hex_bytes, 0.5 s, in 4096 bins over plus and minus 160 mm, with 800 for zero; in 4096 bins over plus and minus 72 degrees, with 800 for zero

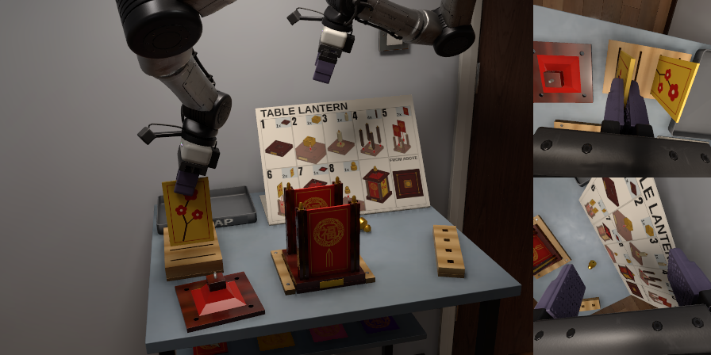R 120 224 1257, -29 94 18, 13 -14 98, 94. L -188 396 983, -35 93 -4, -19 -3 98, 3. Base. Camera 593, -2 36 93, 100 6 0

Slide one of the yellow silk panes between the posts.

8008008008008008000007017832EF76C7F69A1FFF800800800
